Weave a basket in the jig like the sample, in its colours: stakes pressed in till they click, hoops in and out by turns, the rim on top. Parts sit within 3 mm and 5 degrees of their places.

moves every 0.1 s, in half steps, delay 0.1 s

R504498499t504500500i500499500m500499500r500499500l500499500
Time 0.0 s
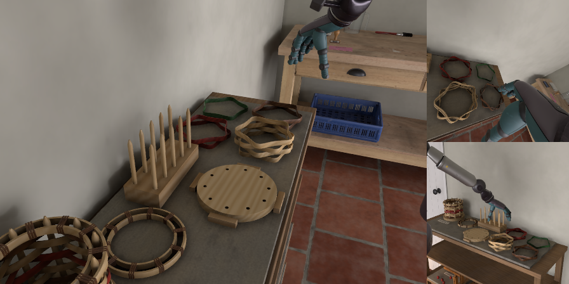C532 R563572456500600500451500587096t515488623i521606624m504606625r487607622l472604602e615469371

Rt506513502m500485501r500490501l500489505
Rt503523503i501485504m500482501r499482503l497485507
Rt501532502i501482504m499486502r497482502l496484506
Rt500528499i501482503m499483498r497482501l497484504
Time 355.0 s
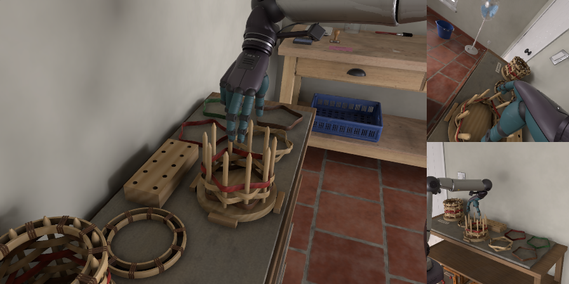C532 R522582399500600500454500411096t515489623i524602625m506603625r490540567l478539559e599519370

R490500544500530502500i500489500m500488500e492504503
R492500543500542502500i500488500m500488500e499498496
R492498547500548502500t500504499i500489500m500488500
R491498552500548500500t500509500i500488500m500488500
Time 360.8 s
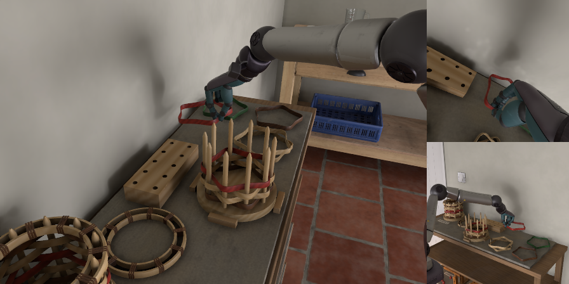C532 R508603454500600500414500551000t515541623i524551625m507552625r490540558l479540553e577535368

R512376470e535468473
R522414435500500502500r499501499e549462447
R533452401503500504500e566458419
R540482376503502504500
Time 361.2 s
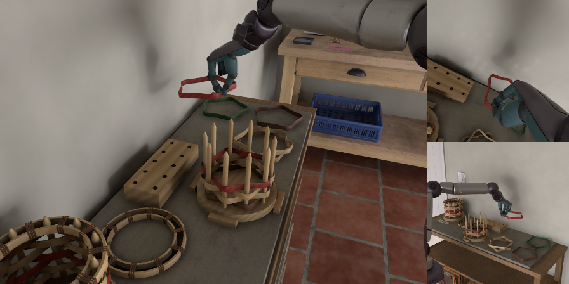C532 R510585447499600500414499551000t515541623i524551625m507552625r490541557l478541551e583529363

R543492369503502504500r500502499l500501500
R543496367503502504500
R543498369503502504500e595478411
R543498367503500504500e593490409
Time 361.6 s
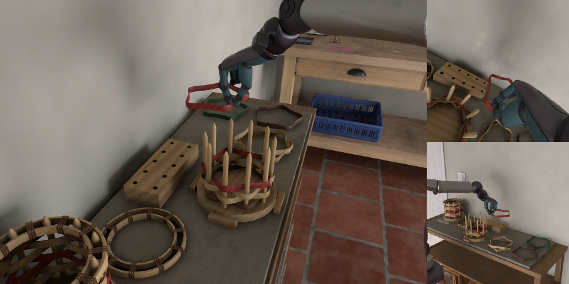C532 R517583424497600502415496552000t515541623i524551625m507552625r490543556l478542551e598522346

R543496367503500504500e588504406
R543496367503500504500
R541496369
R536502388500502502500
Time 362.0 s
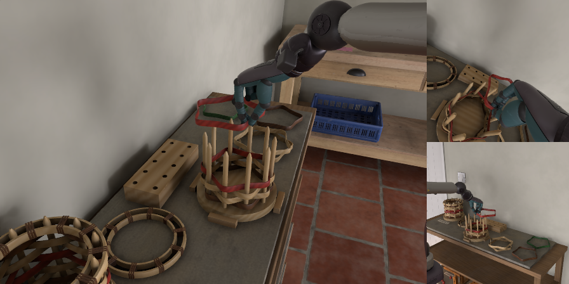C532 R524583401494600504415493553000t515541623i524551625m507552625r490543556l478542551e614521330

R529508413500500502500
R517508449500500502500
R509504477
hold
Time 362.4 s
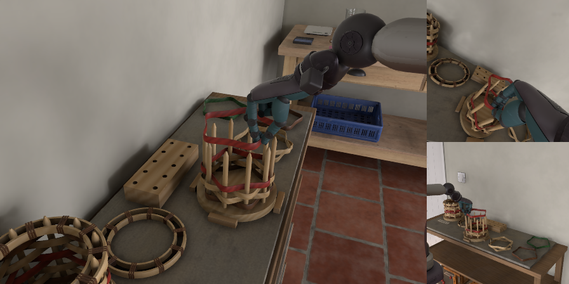C532 R528584387492600505416491553000t515541623i524551625m507552625r490543556l478542551e625526317

hold
hold
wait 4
R502502500502512502500
R500506498503522504500
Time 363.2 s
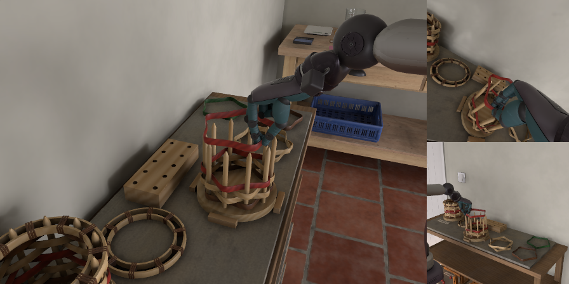C532 R528584387493600505416491553000t515541623i524551625m507552625r490543556l478542551e625526317

R500514498503520504500
R500518500
R502522502
R502522502
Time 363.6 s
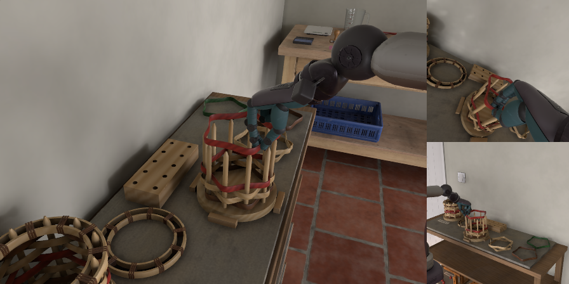C532 R527586387492599507422489561000t515541623i524551625m507552625r490543556l478542551e623531312

R502524500
R502528502
R502536502
R502544502
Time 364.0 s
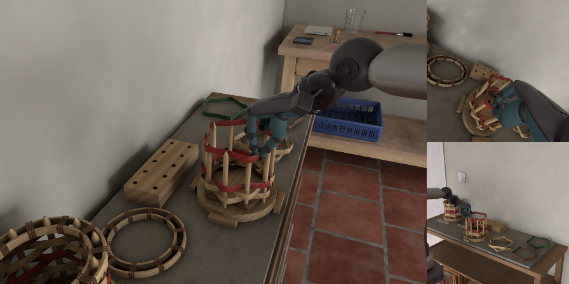C532 R528591387492599507422489561000t515541623i524551625m507552625r490543556l478542551e622532312

R502548502
R502546502e489506495
R502530502e491506495
Re495506495
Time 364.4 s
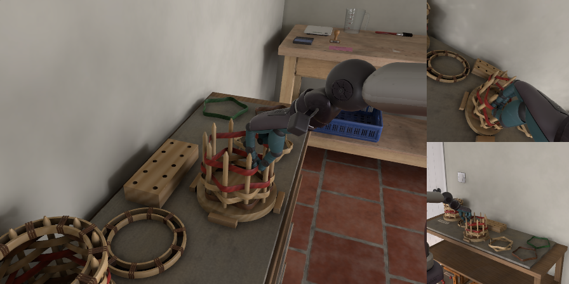C532 R528599387492599507422489561000t515541623i524551625m507552625r490543556l478542551e621532312

hold
R502502500
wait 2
R500500500500502500500
R500498500500504500500
hold
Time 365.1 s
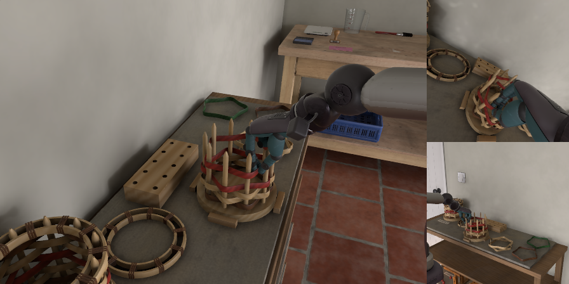C532 R528600387492599507422489561000t515541623i524551625m507552625r490543555l478542551e620532311

R500498500
hold
hold
Rt499500498i501508501m501508499
Rt496480500i500508501m502508499
